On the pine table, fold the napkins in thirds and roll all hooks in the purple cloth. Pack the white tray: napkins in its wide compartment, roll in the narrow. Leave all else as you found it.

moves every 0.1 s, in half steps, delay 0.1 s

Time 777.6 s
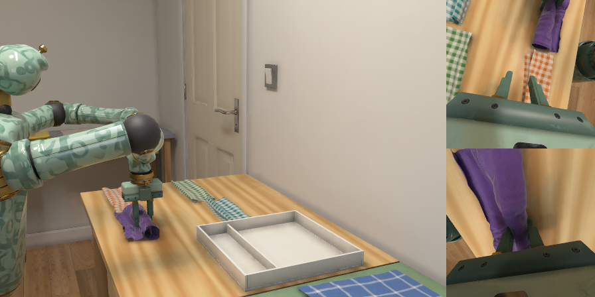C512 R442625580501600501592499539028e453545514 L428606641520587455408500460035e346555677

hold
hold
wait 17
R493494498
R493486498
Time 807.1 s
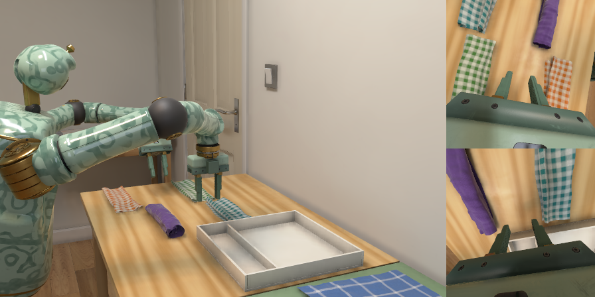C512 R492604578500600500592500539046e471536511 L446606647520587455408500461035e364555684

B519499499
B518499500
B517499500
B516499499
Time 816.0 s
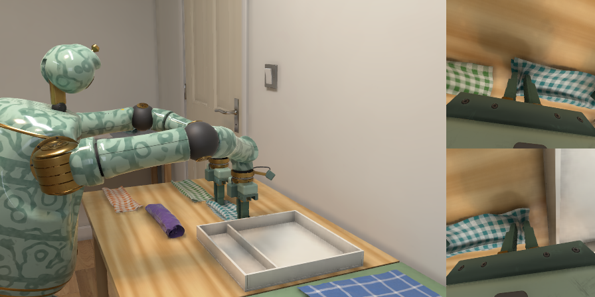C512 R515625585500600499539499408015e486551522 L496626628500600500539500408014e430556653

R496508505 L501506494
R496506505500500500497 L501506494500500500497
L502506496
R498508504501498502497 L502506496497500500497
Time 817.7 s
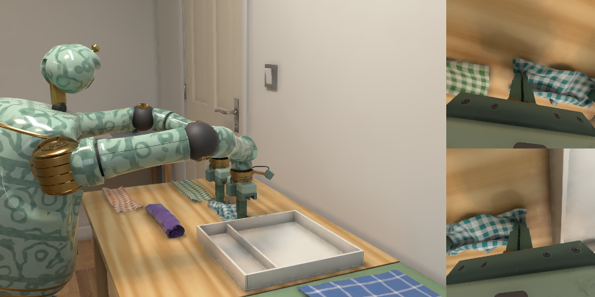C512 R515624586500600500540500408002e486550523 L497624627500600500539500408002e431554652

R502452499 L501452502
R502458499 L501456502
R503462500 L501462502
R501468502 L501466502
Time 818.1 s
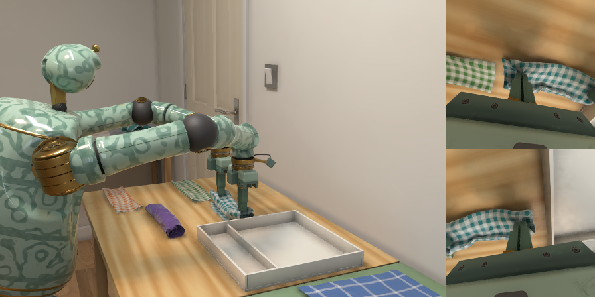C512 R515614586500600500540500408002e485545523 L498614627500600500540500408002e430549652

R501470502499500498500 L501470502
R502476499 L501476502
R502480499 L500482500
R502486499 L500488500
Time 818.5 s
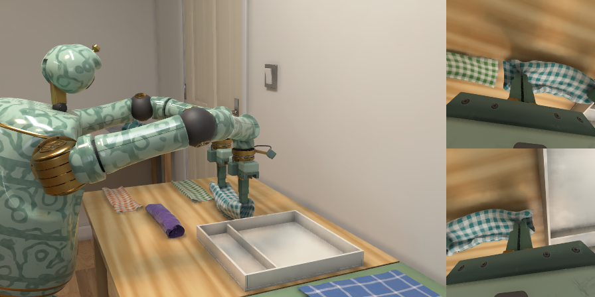C512 R516609586500600500540500408002e484542523 L498609628500600500539500408002e430546651

R500492500 L500490500
hold
hold
hold
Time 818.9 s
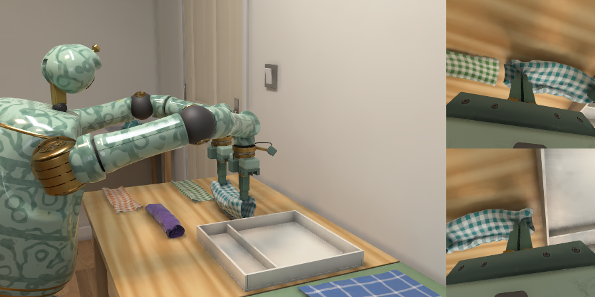C512 R516607587500600500539500408002e484542523 L498607628500600500539500408002e430546651

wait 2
R497512500 L497512500
R497524500 L497526500
R497530500 L497530500
R497526500 L497528500
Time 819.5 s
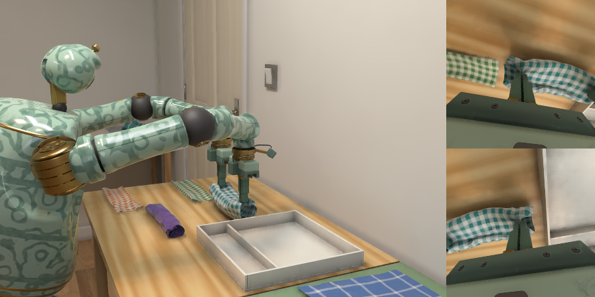C512 R516611587500600500540500408002e484544523 L498611628500600500540500408002e430548651

R497526500 L497526500
R497524500 L497524500
R497522500 L500524500
R497522500 L498522501
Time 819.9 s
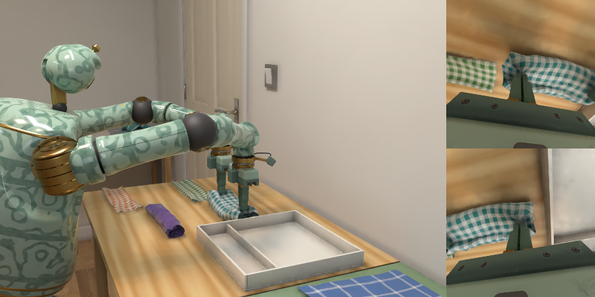C512 R515616587500600500540500408002e485547523 L498616628500600500540500408002e431551652

R497520500 L497518500
R498518501 L497518500
R498516501 L499516498
R499514498 L499514498
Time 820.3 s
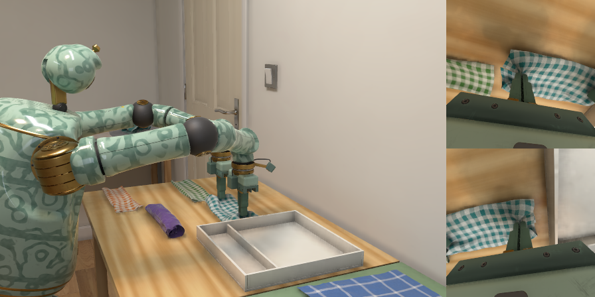C512 R515621587500600500539500408002e485549524 L497621628500600500539500408002e431554652

R499510498 L499510498
R499510498 L498510501
R498508501 L498508501
R498506501 L498506501
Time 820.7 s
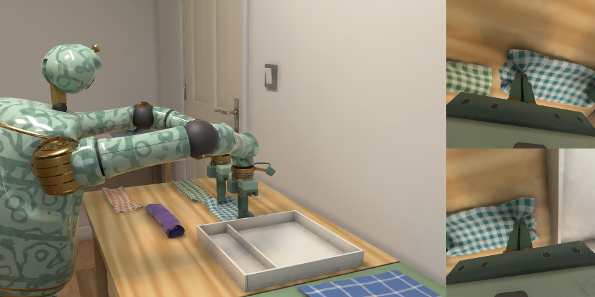C512 R515623587500600500539500408002e485551524 L498623628500600500539500408002e431555652

R499504498 L499504498
R499502498
L499500498
hold
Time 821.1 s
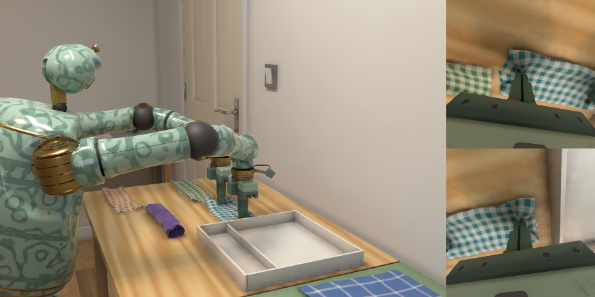C512 R515624587500600500539499408002e485551524 L498624628500600500540500408002e431556652

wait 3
R499500498 L497500500
R499502498 L499504498
R499504498 L500506500
R500504500500500500510 L500504500500500500510
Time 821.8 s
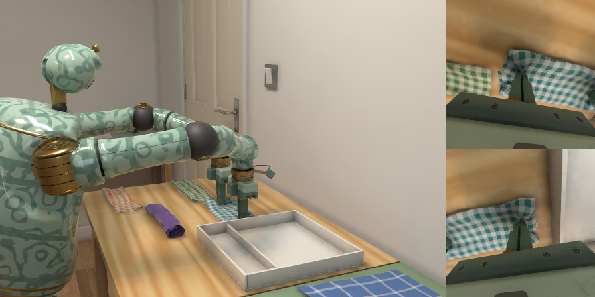C512 R515625587500600500539499408002e486552524 L498625628500600500540500408002e431556652

R500502497500500500507 L497502502500500500506
R499502496 L495500504500500500503
R502502493500500500504 L496500505
R502500493500500500513 L498500507500500500507
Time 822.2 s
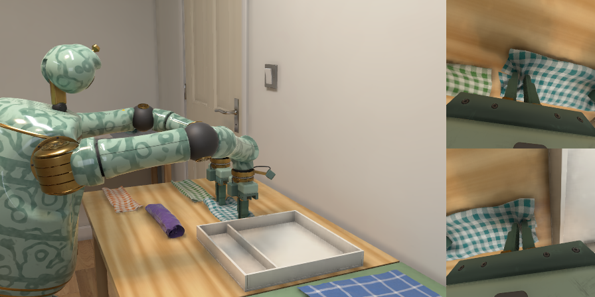C512 R515625586500600500540500408014e486552524 L497625629500600500540500408013e431556653

R502500493 L498500507
R502502493500500500506 L496500508500500500507
R501502492 L495500506
R501500492500500500507 L496500505500500500507
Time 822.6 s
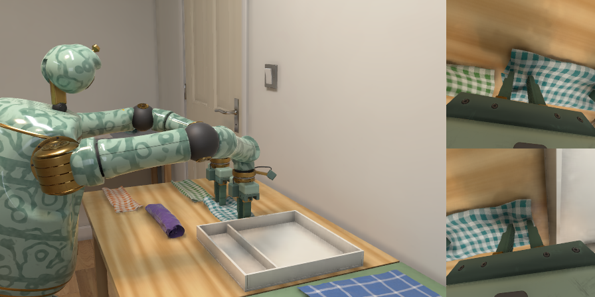C512 R516625585500600500540500408027e486552522 L496626630500600500540500408027e430556654

R502500493 L496500505
R502502493 L496500505
hold
hold
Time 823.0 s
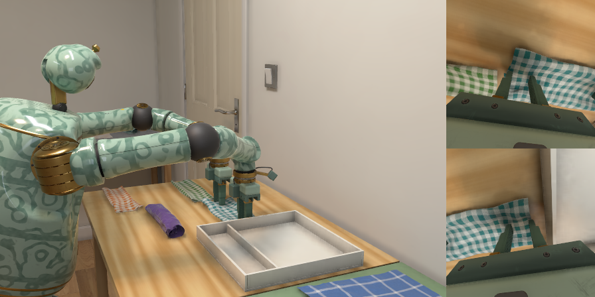C512 R516625584500600500540500408034e486551521 L496626631500600500539500408034e429556655

L500500500
R499498498 L500498500
R499488498 L500492500
R500476500 L500482500
R500468500 L499476498
R500466500 L497476500
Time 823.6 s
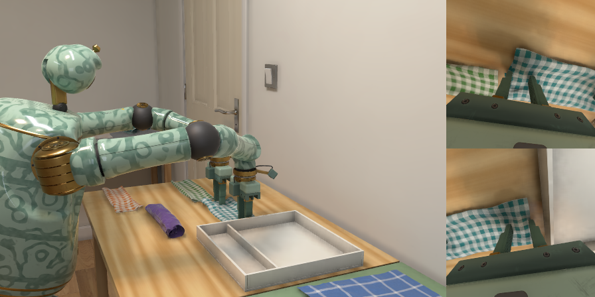C512 R517622583500600500539500408034e486549521 L496623631500600500539500408034e429554655

R500468500 L500478500
R497470500 L500478500
R497480500
R499492498
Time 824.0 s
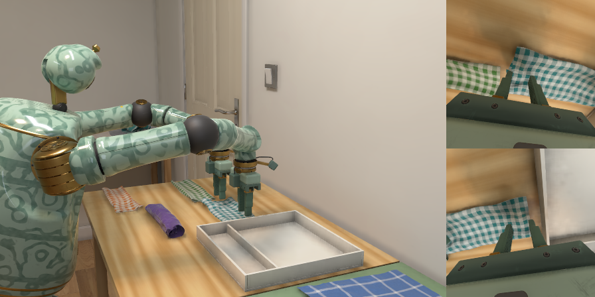C512 R516616584500600500540500408034e486546520 L496619631500600500539500408034e429552655

R500498500
hold
R497498500500498500500 L497498500500502500500
R496498498500484500500 L496496498500516500500
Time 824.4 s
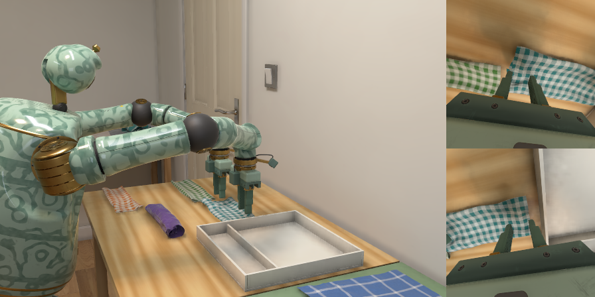C512 R517616584500600500540500408034e486546520 L496619631500600500539500408034e429552655

R495496496500470500500 L493494498499530498500
R492496496503464500500 L492494499499536498500
R491494495503462500500 L490494497499538498500
R492494496503462500500 L492494496499538498500
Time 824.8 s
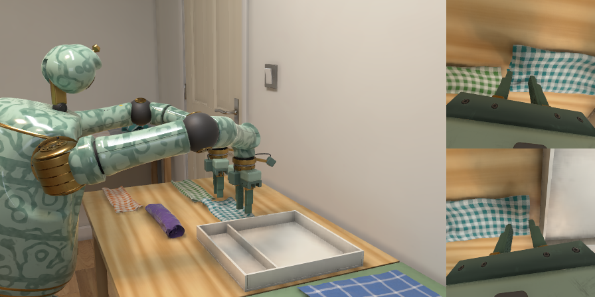C512 R515615583500600501558501419034e486545518 L495618631500600499519499402034e428551656

R492494496500462500500 L490494497496538498500
R492496496500462500500 L492494499496536498500
R492496496503462500500 L490494497499536498500
R492496496503464500500 L492494496499538498500
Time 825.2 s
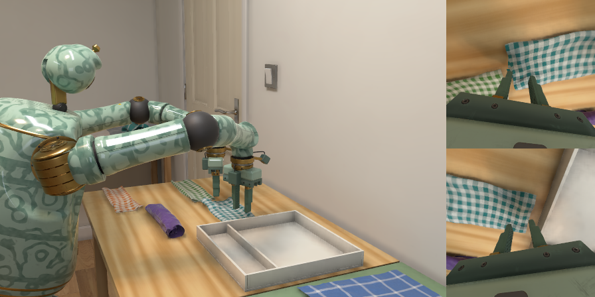C512 R514614582500600501579501438034e486544517 L493617631501600497491497400034e426550658

R492494493502464499500 L490496497498538497500
R491494495500462500500 L492496499498538497500
R492494496500462500500 L492494499499536498500
R492496496503464500500 L492494496499536498500
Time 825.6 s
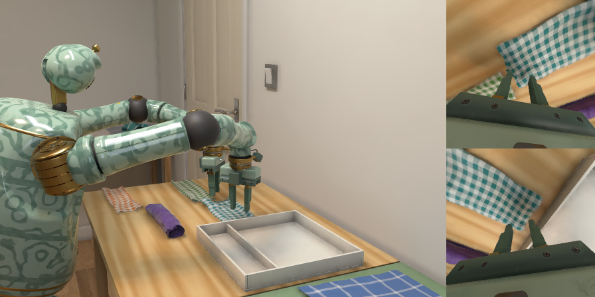C512 R512613581499600502593501462034e486543515 L492616630502600496464497407034e425549660

R492496496503464500500 L490494497498538497500
R492494496502462499500 L490494497499538496500
R492494496502462499500 L490494497499536496500
R492496496502464499500 L492494499498536497500
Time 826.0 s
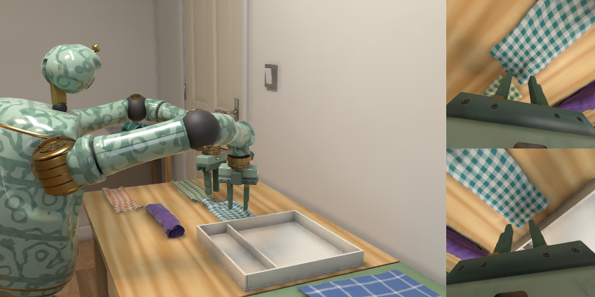C512 R511613581499600503599501489034e486542513 L490616630503600494440497420034e423548662

R492496496503464500500 L493494498498536497500
R492496496503466500500 L493496498500534497500
R494496495502470499500 L492496496500532497500
R495496496500472500500 L492496499498528497500
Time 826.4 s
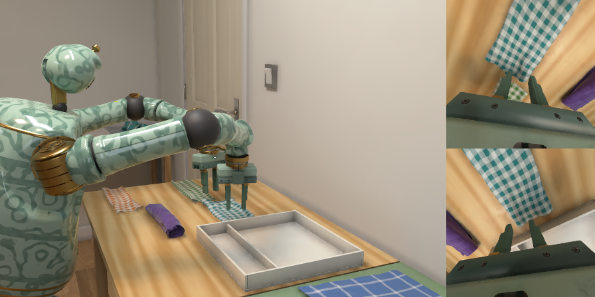C512 R509612580499600504599501515034e487542511 L488615629504600493421498438034e422548663

R493496498500474500500 L493494501498524497500
R493496498502478499500 L494496499500520497500
R495496496502482499500 L495496496500518497500
R498496497500486500500 L496498498499514498500
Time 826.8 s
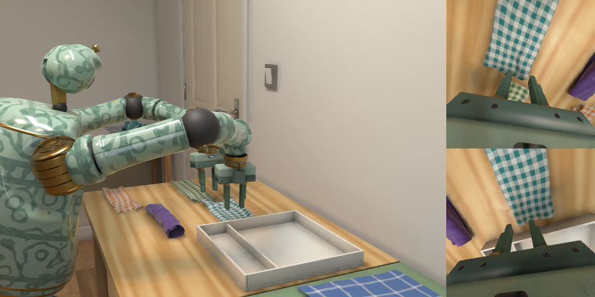C512 R508612579499600505595500533034e487541510 L487614629504600492412500453034e420547664

R497498500500490500500 L497498500500510500500
R497498500500494500500 L497498500500508500500
R499498498500496500500
R499498498
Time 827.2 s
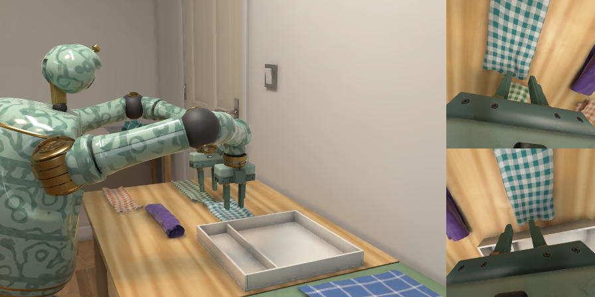C512 R508611579498600504592500539034e486541510 L487614629504600491408500460034e420547664

hold
hold
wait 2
R498502501 L499500498
R498506501 L499504498
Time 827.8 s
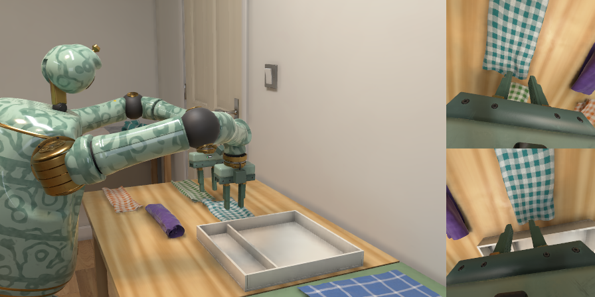C512 R508612579498600504592500539034e487541510 L487614629504599491408500460034e420547664

R497510500 L499506498
R499510498 L499506498503502500500
R500510500 L498506497
R500510500 L498508497
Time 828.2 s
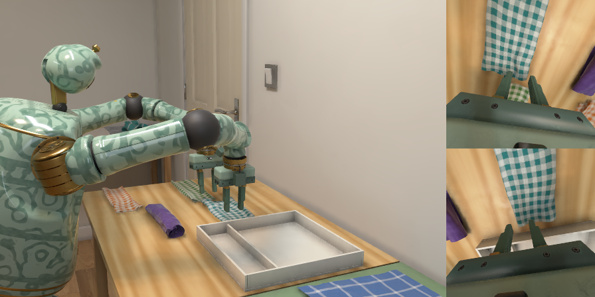C512 R508614579498600504592500539034e487543511 L487615629504600492408500461034e421548664

R498510501 L499508498
R498510501 L499508498501500502500
R498510501 L499506498
R500510500 L499508498
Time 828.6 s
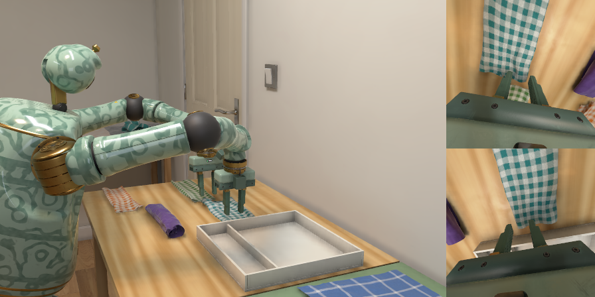C512 R508616580498600504592500540034e487544511 L487617628503600493408500461034e421549663

R500510500 L499508498502500499500
R499510498 L499508498
R497510500 L499506498
R498510501 L499506498
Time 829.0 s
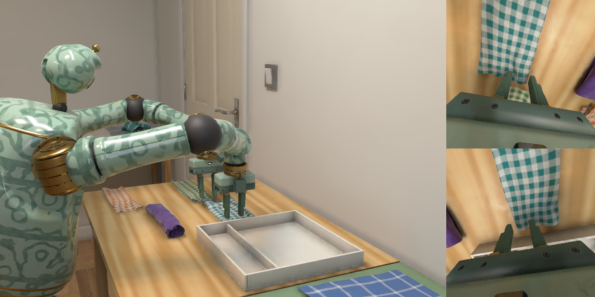C512 R508619580498600504592500539034e487546511 L487619628504600493408501461034e422550663

R498510501 L499508498501500502500
R500510500 L499508498
R499512498 L499508498
R499512498 L497508500
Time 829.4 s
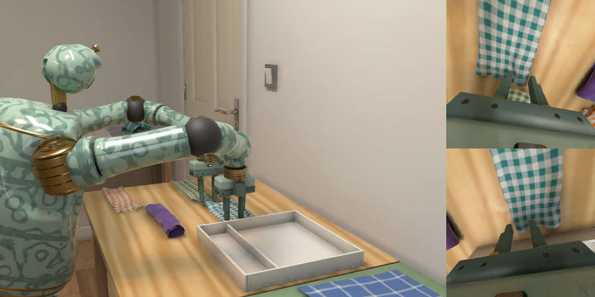C512 R508621580498600504592500539034e488547512 L487621628503600494408500461034e422551663

R499510498 L497510500
R500508500 L499510498
R498510501 L500508500
R497510500 L500508500
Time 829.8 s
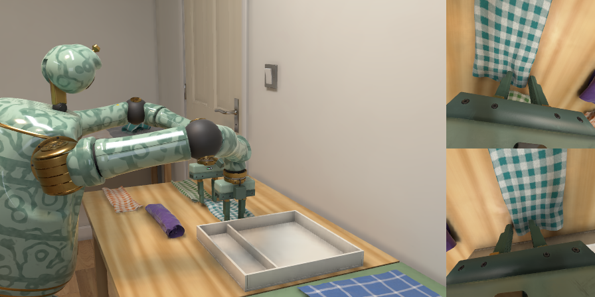C512 R508624580498600504592500539034e488548512 L487624628503600494408500461034e423552663

R499508498 L500508500
R499506498 L499508498
hold
hold
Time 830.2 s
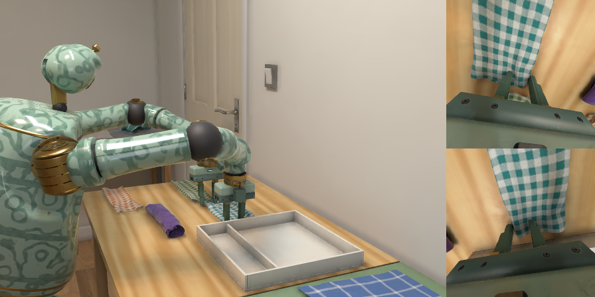C512 R508625580498600504592500539034e488549512 L487625628503600494408500461034e423553663

hold
R500502500500500500495 L498500501500500500496
hold
hold
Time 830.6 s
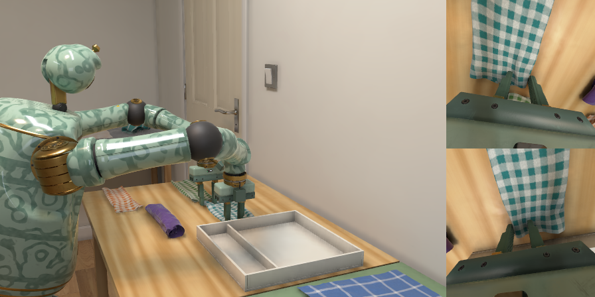C512 R508625580499600504592500539029e488549512 L487625628503600494408500461030e423553663

L499498498500500500497
hold
hold
R499500498501500502496 L500498500500500500496
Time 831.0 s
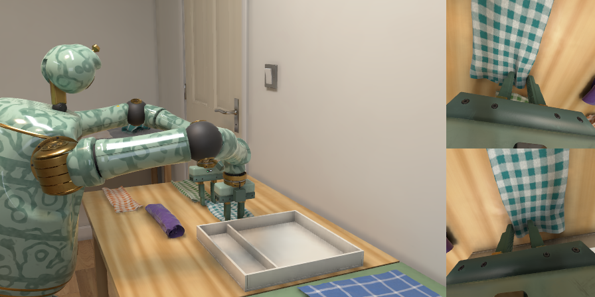C512 R508625580499600504592499539029e488549512 L486625628503600494408500461027e423553663

hold
R497502500500500500497
hold
hold
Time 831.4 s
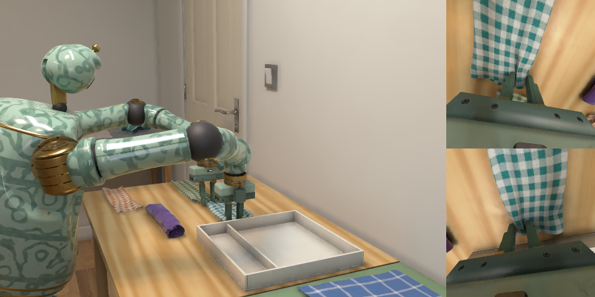C512 R508625580499600505592499539022e488549512 L487625628503600494408500461023e423553663

hold
R499500498500500500496 L500500500502500499496
hold
hold
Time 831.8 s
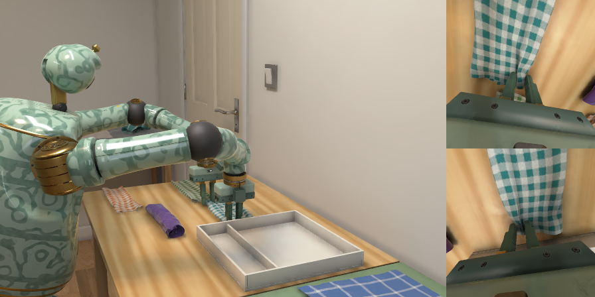C512 R508625580499600505592499539018e488549512 L487625628503600494408501461019e423553663

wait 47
R498500501500500500496 L499498498500500500496
hold
L499498498500500500496
R499500498
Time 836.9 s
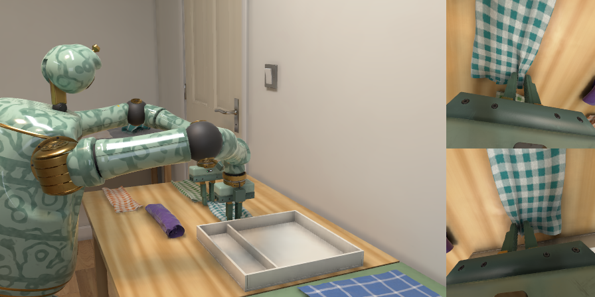C512 R508625580499600505592499539015e488549512 L487625628503600494408501461013e423553663

hold
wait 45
R500502500501500502496 L500500500500500500496
hold
R499500498500500500497
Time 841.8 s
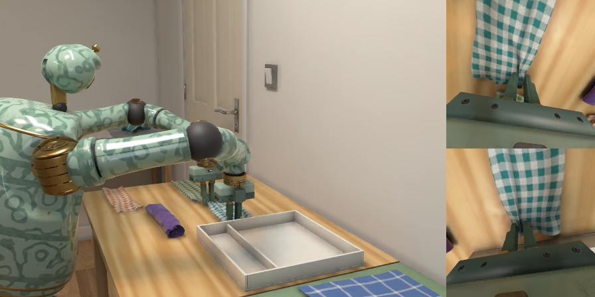C512 R508625580498600505592499540011e488549512 L487625628503600494408501461010e423553663

hold
R499502498498500501504
R500500500498500501497 L497498500500500500497
R500500500500500500497
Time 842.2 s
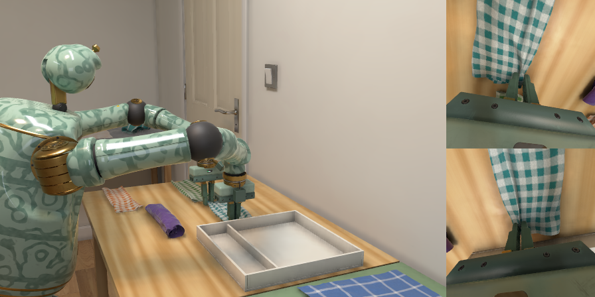C512 R508625580498600505592500540006e488549512 L487625628503600494408501461009e423553663

R500500500500500500505
L500500500
R497500500500500500497
hold
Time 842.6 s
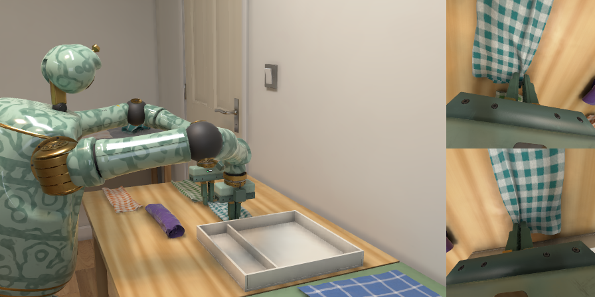C512 R508625580498600504592500540002e488549512 L487625628503600494408500461009e423553663

R500500500
hold
hold
R499500498500500500505
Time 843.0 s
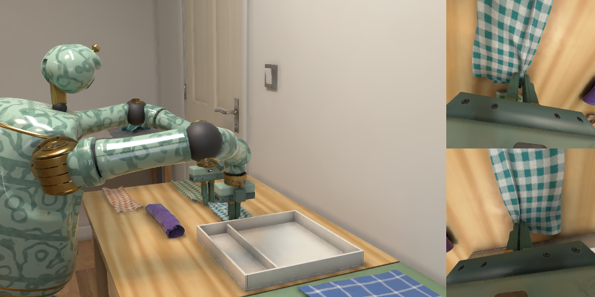C512 R508625580498600504592500540002e488549512 L487625628503600494408500461009e423553663

hold
hold
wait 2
R500492500 L500490500
R500484500 L500482500
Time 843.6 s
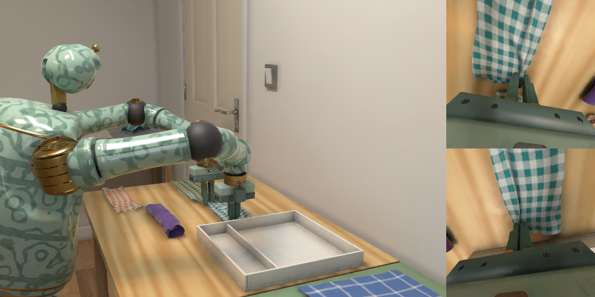C512 R508625580498600504592500540002e488549512 L487625628503600494408500461009e423553663

R500478500 L503476500
R500476500 L503474500
R501474502 L503474500
R501472502 L501474502
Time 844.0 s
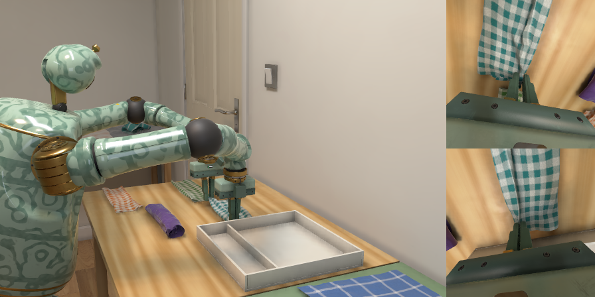C512 R509621580498600505592500540002e488547512 L487620628503600494408501461009e423550662

R501470502 L503472500
R503470500 L504468502
R503466500 L504466502
R504464502502500499500 L505462504500500497500
